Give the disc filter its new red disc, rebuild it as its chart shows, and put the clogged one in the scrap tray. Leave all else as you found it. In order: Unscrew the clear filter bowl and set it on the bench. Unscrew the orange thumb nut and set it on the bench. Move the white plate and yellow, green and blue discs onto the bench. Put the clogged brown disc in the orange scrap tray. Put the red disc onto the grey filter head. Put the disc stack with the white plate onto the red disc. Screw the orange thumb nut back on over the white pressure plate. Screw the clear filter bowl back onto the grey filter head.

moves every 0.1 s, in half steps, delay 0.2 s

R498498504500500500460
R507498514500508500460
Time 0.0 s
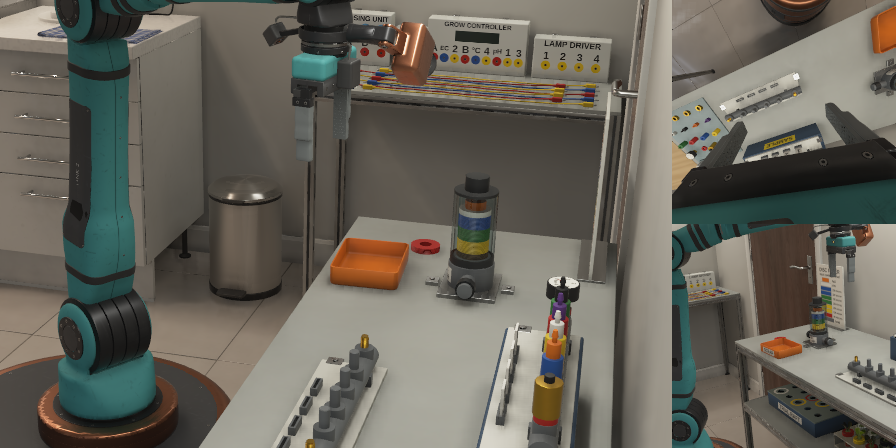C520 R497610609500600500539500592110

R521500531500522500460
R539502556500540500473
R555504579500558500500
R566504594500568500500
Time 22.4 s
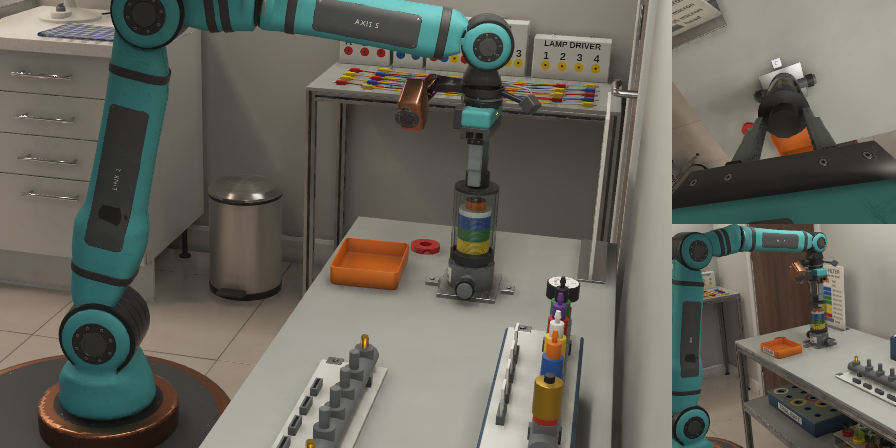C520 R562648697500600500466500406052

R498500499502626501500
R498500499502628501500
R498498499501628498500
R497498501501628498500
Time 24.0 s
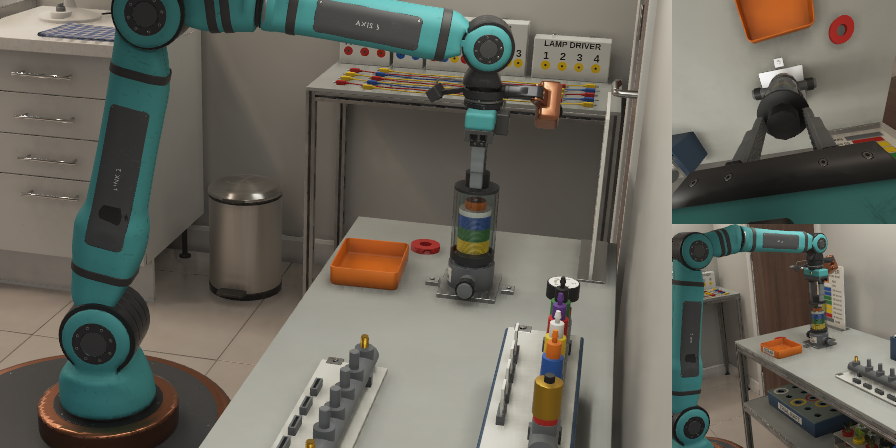C520 R562649697499600500531500595052

R498496499500626500500
R496496498500626500500
R497496501498620499500
R497498501500584500500
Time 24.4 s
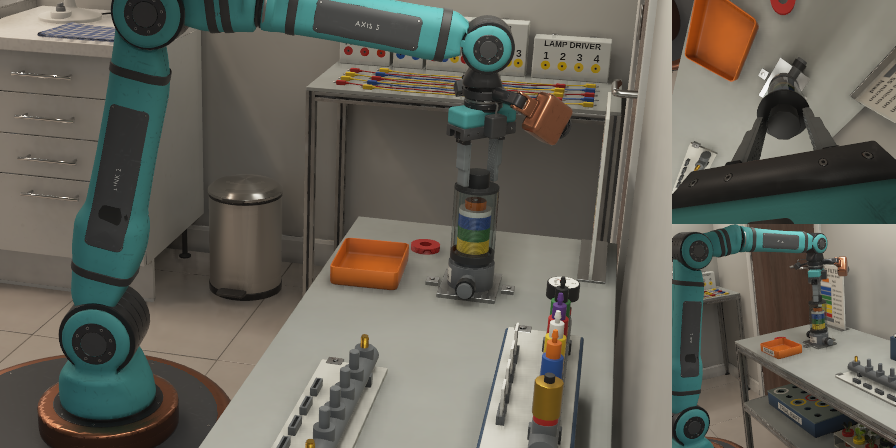C520 R562649697500600500590500545052

hold
hold
hold
hold
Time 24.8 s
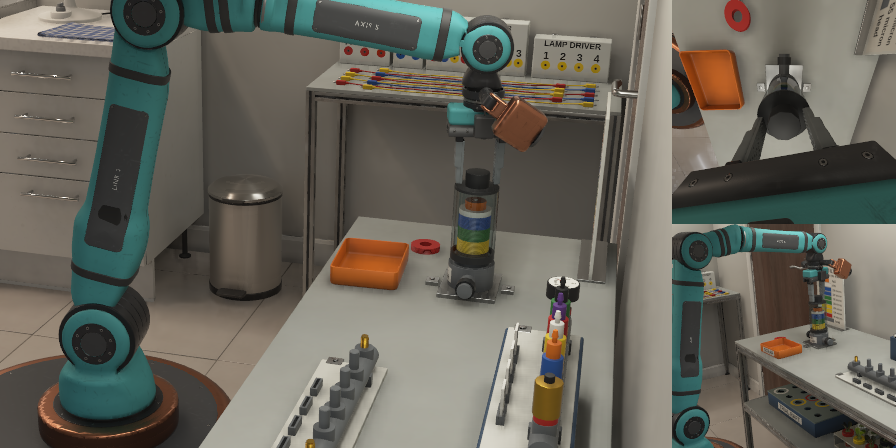C520 R562649697500600500600500499052

R498496499500500500460
R498498499500500500460
R496498498500500500460
R498498499500500500490
R498498499498476499490
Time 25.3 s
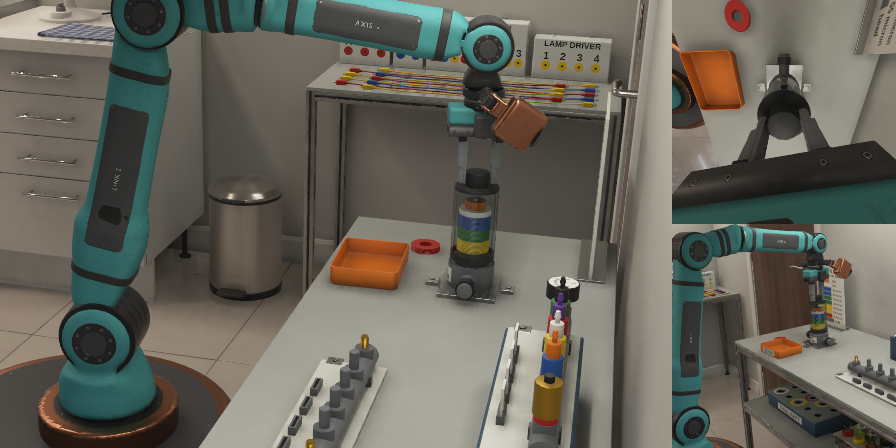C520 R562649697500600500600500499041

R498496499498432499490
R498496499498392499500
R498496499498374499500
R498494499498370499500
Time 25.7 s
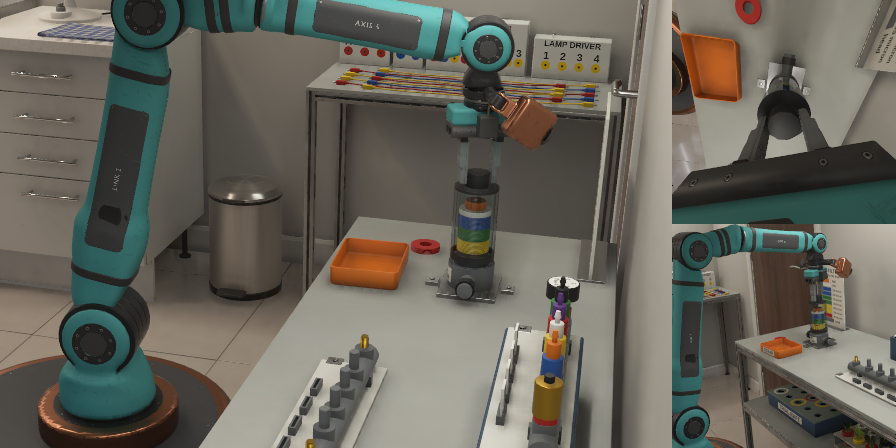C520 R562649697500600500597500524041

R498494499498370499500
R498494499500368500500
R498492499501368498500
R498492499501368498500
